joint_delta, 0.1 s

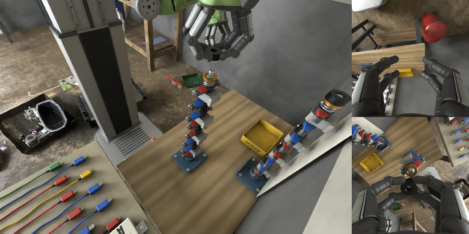R joints -26 15 73 29 72 -161 -140, 531 24 1121, 0 0 -100, -54 -84 0, 13, tips 19 -16 129, 18 13 131, -18 11 131, -18 -15 132. L joints 69 -33 46 96 74 -130 -116, 293 438 939, 44 -10 -89, 21 98 0, 50, tips 19 33 147, 18 -33 147, -18 -33 147, -18 33 147. Torso joints 809. Base. Camera 708 -250 1285, -46 48 -75, 68 74 5

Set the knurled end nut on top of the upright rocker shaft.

R503502494504499501496487t500504497i500490494m500492496r500512494 L500500500500500500500499t500500500i500500500m500500500r500500500 B500500500
